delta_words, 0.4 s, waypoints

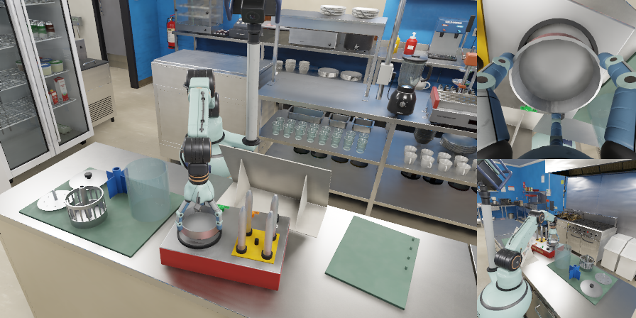R -101 712 834, 0 100 0, -89 0 45, 124, tips 0 -70 148, 60 34 147, -62 35 147. Base. Camera 852, 2 50 86, 100 -3 0

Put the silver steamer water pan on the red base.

R left 1 down 2 near 3 tipaway 0 close 15t500517501i476487501m524487502 B500500500
